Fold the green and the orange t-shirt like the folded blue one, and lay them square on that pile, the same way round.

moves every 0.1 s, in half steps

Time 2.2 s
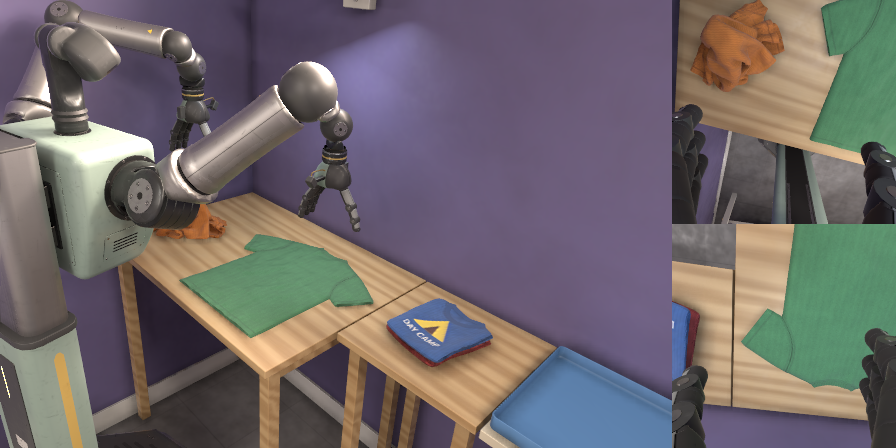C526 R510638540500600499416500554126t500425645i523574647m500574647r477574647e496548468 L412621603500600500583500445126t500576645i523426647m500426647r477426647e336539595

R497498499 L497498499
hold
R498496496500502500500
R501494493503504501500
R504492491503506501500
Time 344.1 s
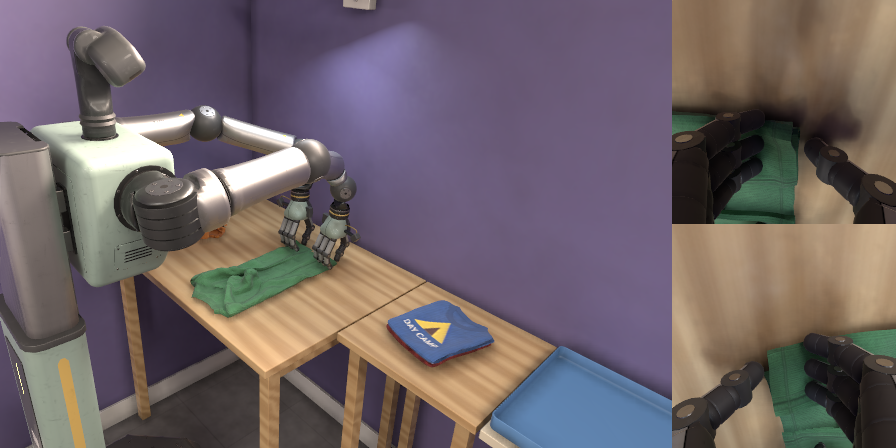C526 R513696589490599501429493430033t500474645i523525647m500525647r477525647e495596521 L487696613500599490570507571033t500526645i523476647m500476647r477475646e418600601

Re493520508
R498502496
hold
Rt500501500 Lt500498500i500502500m500502500r500503500
Rt500506498i500497499m500498499r500497499 L496506497t500497500r500501500
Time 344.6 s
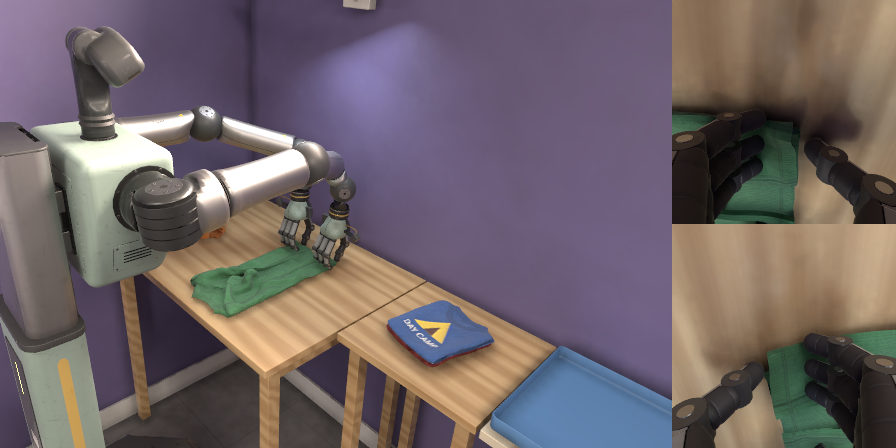C526 R513696589490599501429493430033t500474645i523525647m500525647r477525647e495598521 L487696613501599490569507572032t500526645i523477646m500476647r477476646e418601601

R498504496t500510497i500495499m500495499r500495499 Lt500493498i500504499m500504499r500503499
Rt500512496i500494498m500494498r500494498 Lt500488497i500505499m500506499r500505499
R496502496t500510497i500495499r500495499 L496506496t500490497m500505499
Rt500507498i500495499m500495499r500495499 L496504496t500492498i500504499m500505499r500505499
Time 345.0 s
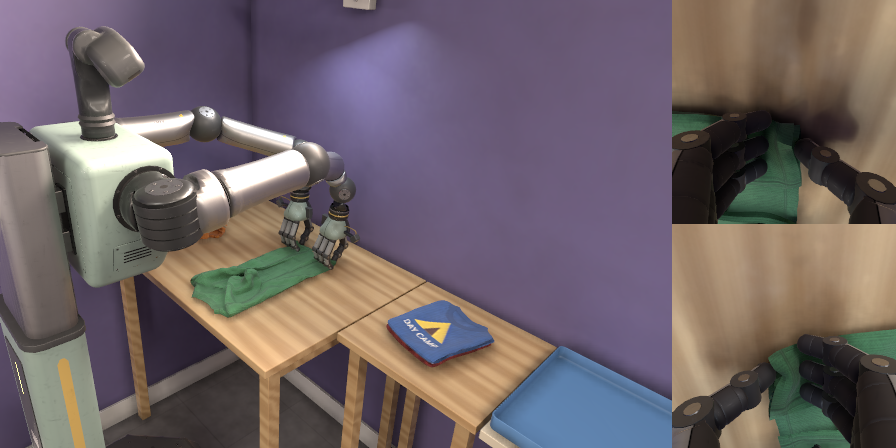C526 R513697589490599500429493430017t500485642i523519645m500520645r477519645e495598521 L487696612500599490569507572019t500517642i523481646m500480645r477480646e418601601

R496500496t500505499m500496500 L496504496t500494498i500504499m500506499r500505499
R496500496i500497500r500497500 L493504495t500495499i500504499
R495500494t500503500i500497500m500497501r500497500 L493504495m500505500r500503500
R495500494t500503500i500497500m500497500r500497500 L493504495t500497500i500503500r500503500
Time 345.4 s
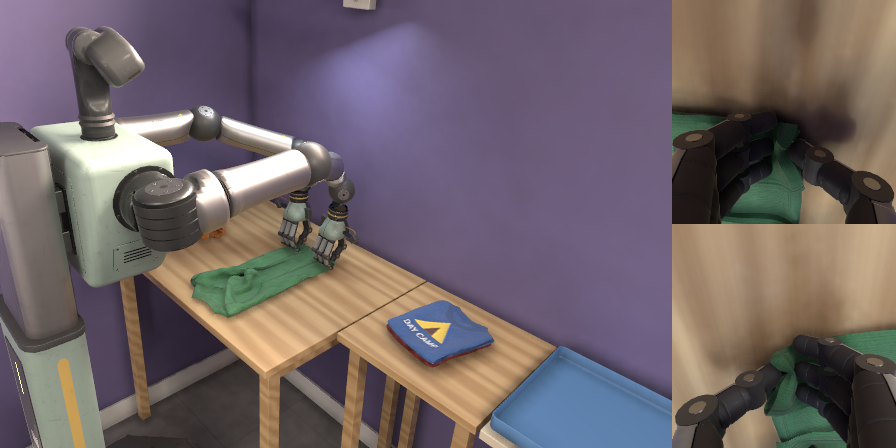C526 R512697588490599501429493430009t500489641i523516645m500516645r477515645e496598521 L486696611500599490569507572010t500512641i523485645m500485644r477484645e417601602

R495502494m500497500r500497500 L493504495t500497499i500503500m500503500
R493502495t500503500i500497500m500497500r500497500 L493504495t500497500m500503500r500502500
R492502493 L492504493t500497500i500502500m500503501r500502500
R492502493t500503499i500498500r500498500 L492504493t500497500i500502500
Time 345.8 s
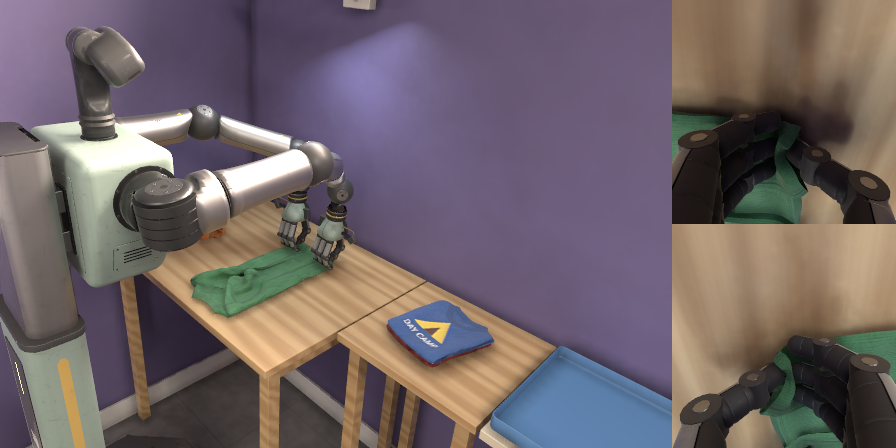C526 R511697587490599501429493430003t500491641i523512644m500512644r477512644e497597519 L485696611500599490569507572004t500510641i523488644m500489644r477488644e416600603

R495502494t500503499i500498500m500499500r500498500 L493504495m500502500r500502500
R495502494 L493504495t500497499i500502500
Rt500503499m500499500 Lt500496499m500502500r500501500
Rm500498501 L494504496
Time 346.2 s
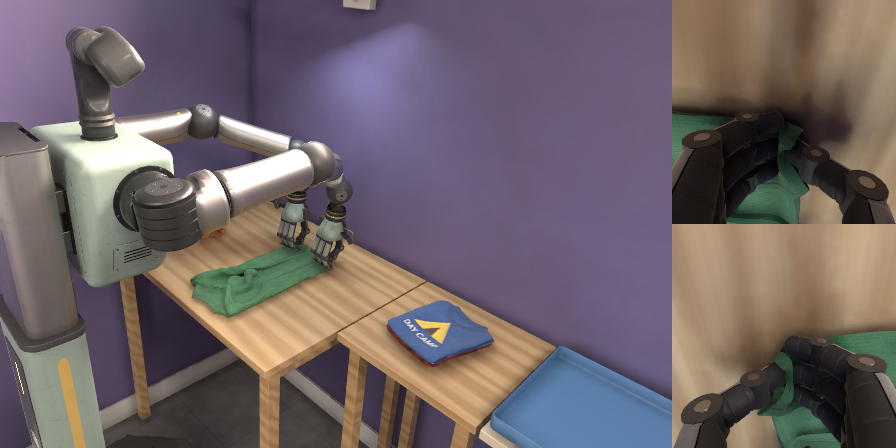C526 R511697587490599501429493430002t500492641i523510644m500511644r477510644e498597519 L485696610500599490569507572002t500509641i523490644m500490644r477490644e415600604

Rr500499501 Lm500502501r500501501
Ri500499501 Lt500496499i500501500
R496502496t500504499
Ri500499500m500498500r500499500 L496506496i500502500m500502500r500501500
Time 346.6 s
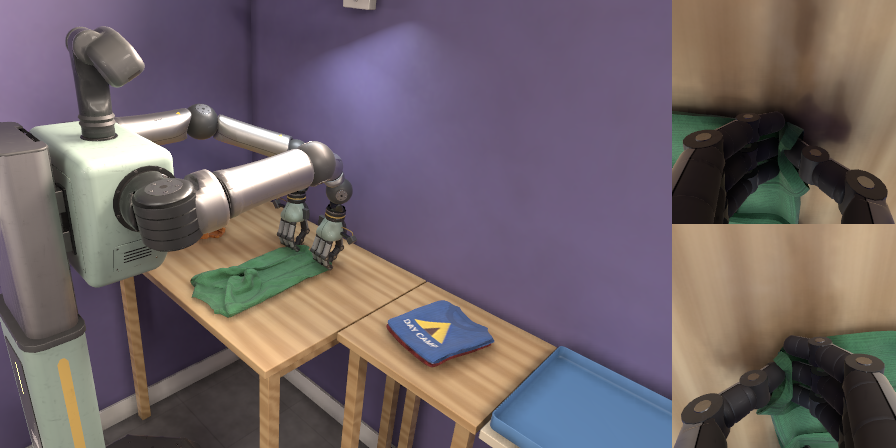C526 R511697587490599501429493430001t500492642i523509645m500511645r477509645e498597518 L485696610501599490569507572002t500509642i523491644m500490644r477491645e415600604

Rt500505499i500499500 Lt500495498m500503500
Rm500497500r500499500
Ri500499500 Lr500501500
Rt500505499r500498500
Rt500506498i500498500m500496499
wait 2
Rm500495499r500498499
hold
R496498496502500499500 L494500496
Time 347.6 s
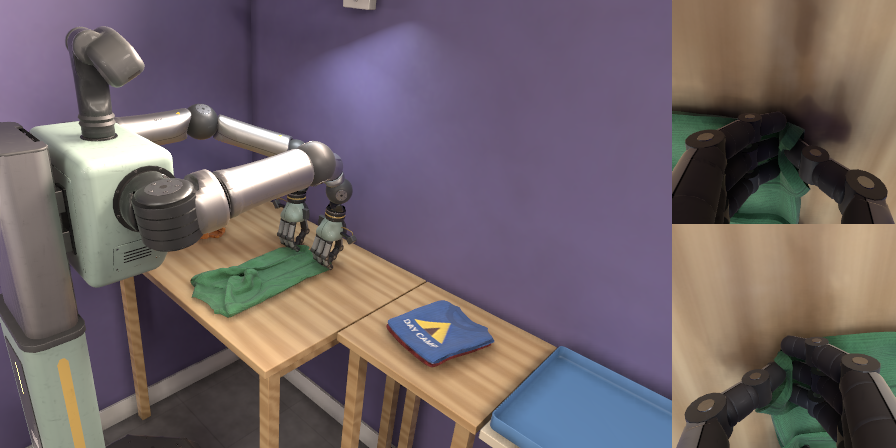C526 R511696587490599501429493430001t500493642i523507645m500511645r477507645e498597518 L485696610501599490569507572002t500509642i523492644m500490644r477491645e415600604

R495492494t500506498 L493494495501502497500
R494482492504500498500i500499500 L493484495503502496500t500494498
R491472491504500496500 L492472493504502494500i500501500
R490464489506500495500t500507497m500494498 L491464491504502494500m500504499r500501500
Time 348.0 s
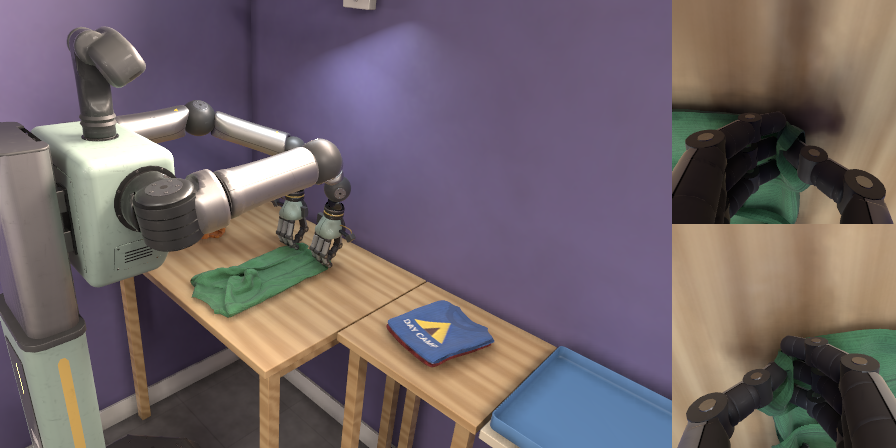C526 R510693586491600503429496430001t500493643i523507645m500512646r477506644e501593514 L484693609503600491570504571001t500508642i523492644m500489645r477492645e411598607

R489462487504500496500i500498499r500498500 L491462491504504494500m500505499
R490460489504502498500m500493498 L491460491i500502500
R489462487502502499500 L490462489501502497500r500501500
R488462486502500499500i500499500 L489462487502500499500t500495499
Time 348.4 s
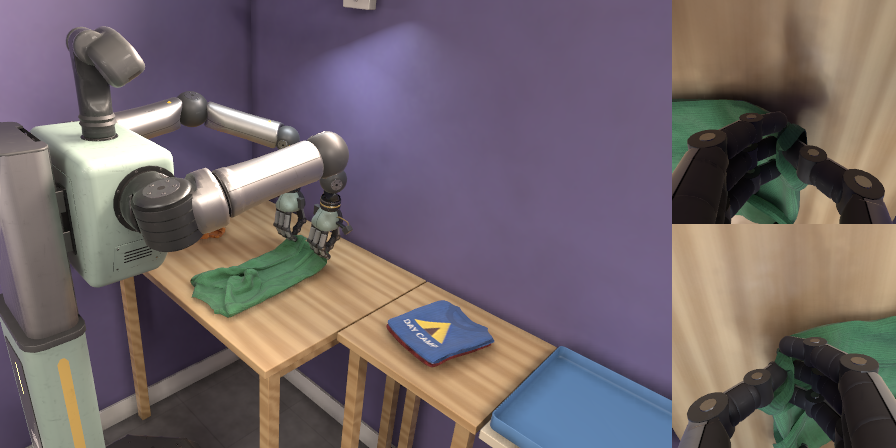C526 R508685584494600506428500431001t500494643i523506644m500512646r477505644e505588509 L482685607506600493572500569001t500508642i523493645m500489646r477493645e406593611

R485462483 L484462486t500495498m500506498r500501500
R481460480 L482460482t500494498e487474504
R476460479 L481460480i500502500r500501500e485462501
R477460476 L478460478e485462501
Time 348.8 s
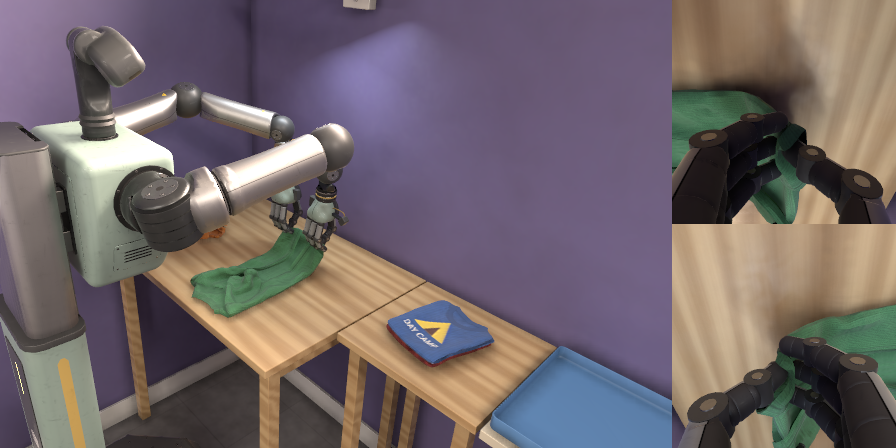C526 R504677580494600507428500430000t500494643i523506645m500512646r477505644e507582504 L479677604506600494572500570000t500507642i523494645m500489646r477493645e403586612

R475462477 L475460477m500507498r500501500e483466502
R477464476 L475464477t500494498i500502499r500501500e484476504
R474470475 L475470477e485474501
R475472477 L477472476m500508498r500501500e484470499
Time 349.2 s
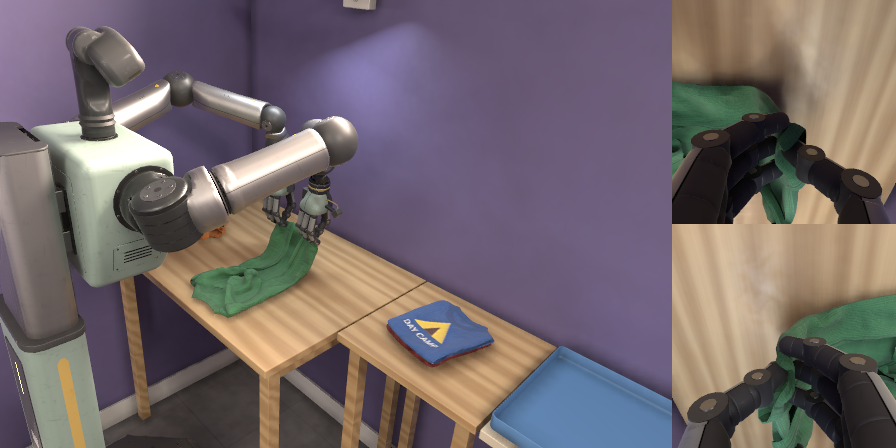C526 R499669575494600507428501430000t500494643i523506645m500512646r477505644e508577499 L474669599506600494572500570000t500507643i523495645m500489647r477494645e398579613

R473476473500500500500 L476474474501500497500t500493497e482472500
R472476471504502498500 L473476473r500501500
R470476471503502496500 L472476471503500496500i500502500
R469480469503500496500 L471478470504500496500r500501500
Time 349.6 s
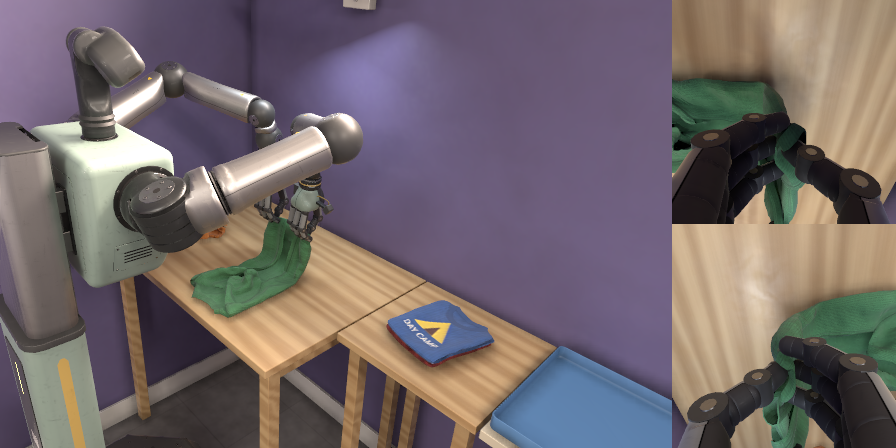C526 R494664569496600508428503431000t500494643i523505645m500512646r477505644e510574493 L469664594508600496572497570000t500507643i523495645m500489647r477495645e393574614

R470480471504500496500 L472480471504500496500
R473484473504500496500 L476484474503500496500i500502499m500509497
R476486479503500496500e501486484 L479486479503500496500
R483490484504500498500 L483488484503500496500t500492497r500501500
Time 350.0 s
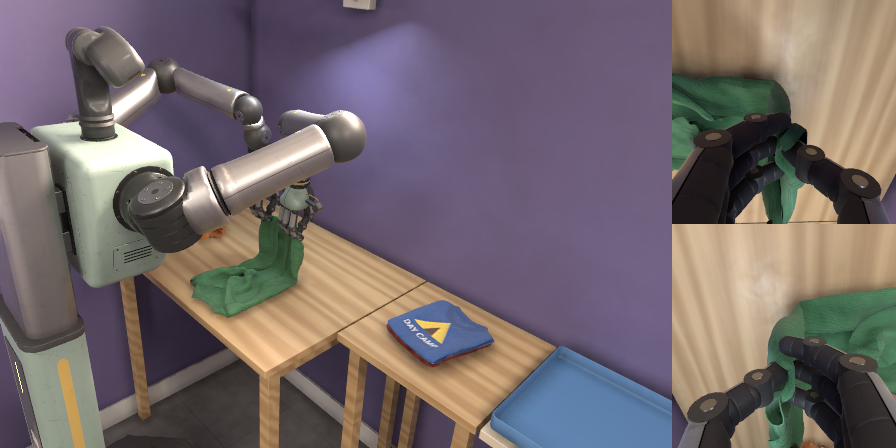C526 R488661563499599511428507431000t500494643i523505645m500512646r477505644e511571488 L463661588511599499571493570000t500507643i523496645m500489647r477495645e388572615

R487492488 L487492488
hold
hold
Li500502500m500510497
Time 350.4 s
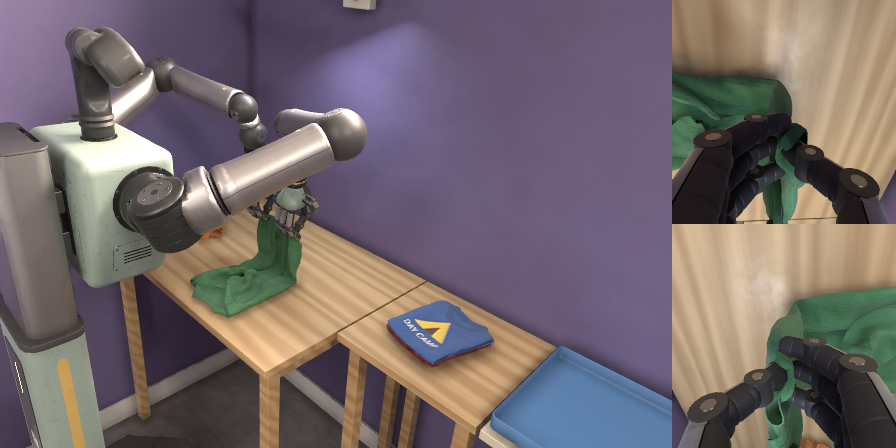C526 R487660562500599512428508431000t500494643i523505645m500512646r477505644e511571486 L462660587512599499571492570000t500507643i523496645m500489647r477496645e387571615

L499500498502500499500t500492496r500501499
hold
Li500502499
Lr500501500
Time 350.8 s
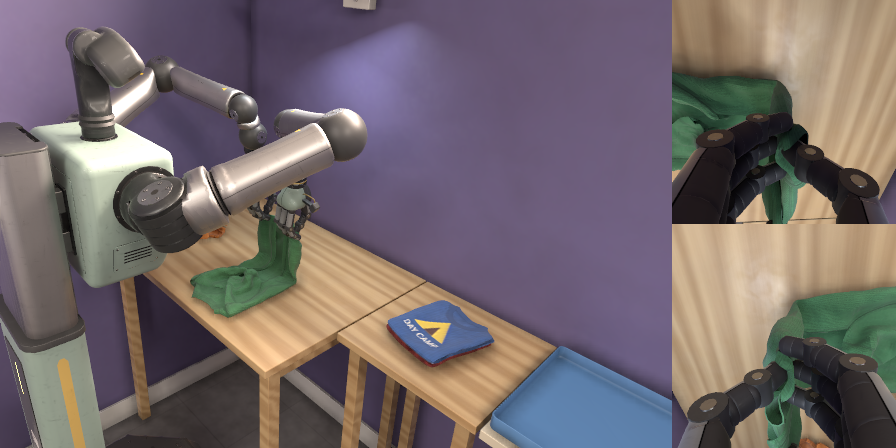C526 R487660562500599512428508431000t500494643i523505645m500512646r477505644e511571486 L462660587512599500571491570000t500507644i523498644m500489648r477497644e387571615

hold
hold
R500498500
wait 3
B496500500
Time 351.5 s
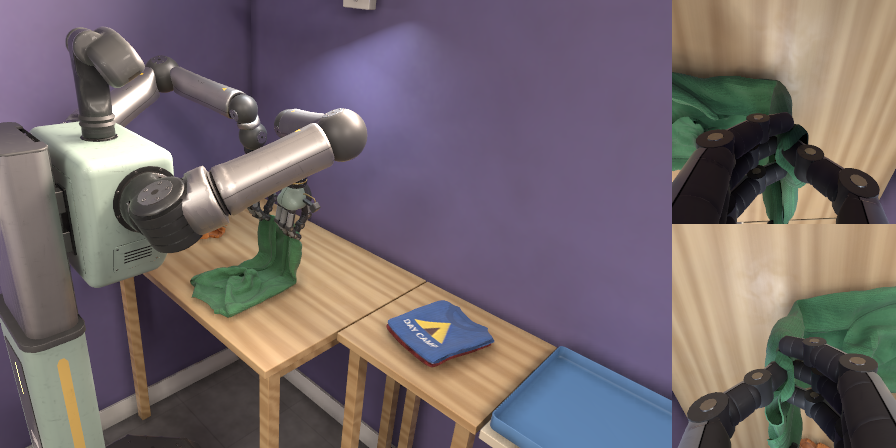C526 R487660562500599512428508431000t500494643i523505645m500512646r477505644e511571487 L462660587512599500571491570000t500507644i523498644m500489648r477497644e387571615

B483499500
B468498501
L491492491 B457497501
B456498500
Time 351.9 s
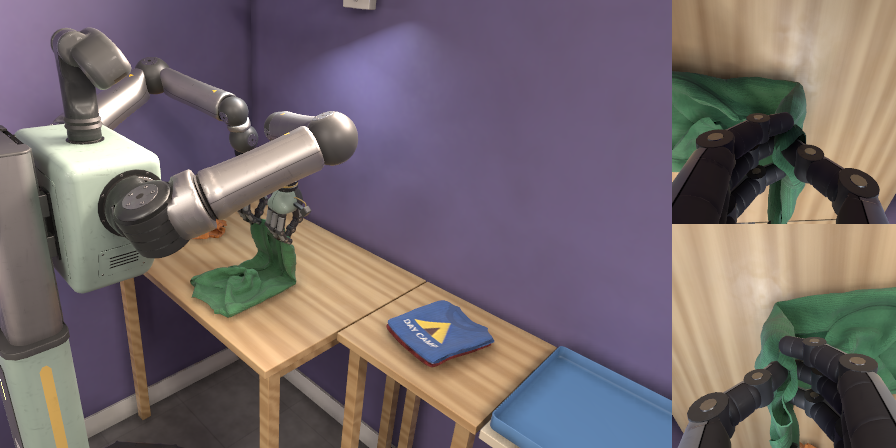C526 R479660554499599512428508431000t500494643i523505645m500512646r477505644e504571478 L454660579512599500571491570000t500507644i523498644m500489648r477497644e379571607

R496498497501502497500 B465498500
B482499500
R510508511498500501500
hold
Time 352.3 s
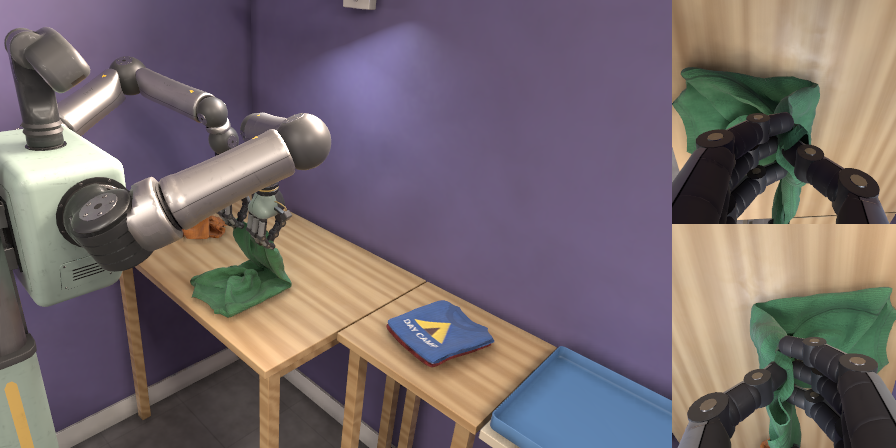C526 R472660546501599513428509431000t500494643i523505645m500512646r477505644e497571471 L447660571513599500571491570000t500507644i523498644m500489648r477497644e373571599

hold
hold
hold
hold
